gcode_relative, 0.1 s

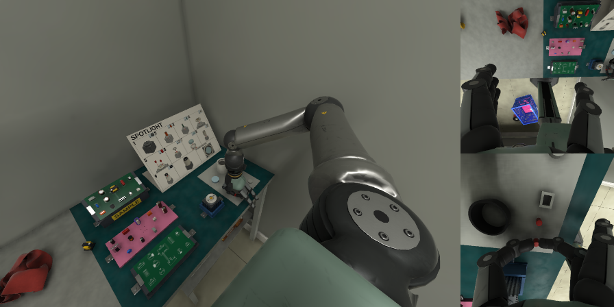R 436 -407 12, -5 -1 -100, -94 -35 5, 5, tips 0 -14 128, 23 94 136, 0 9 130, -23 94 136. L 564 176 503, 0 0 -100, 0 -100 0, 126, tips 0 76 145, 23 -74 147, 0 -74 147, -23 -74 147. Base. Head -44 41. Camera 116 -61 682, 54 -53 -65, -69 -72 0

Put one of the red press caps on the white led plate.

T1 G91 G1 X3.6 Y9.1 Z11.6 A0.0 B0.0 C-1.9 S0.0
T1 M100 (index) 0.0 -1.2 0.9
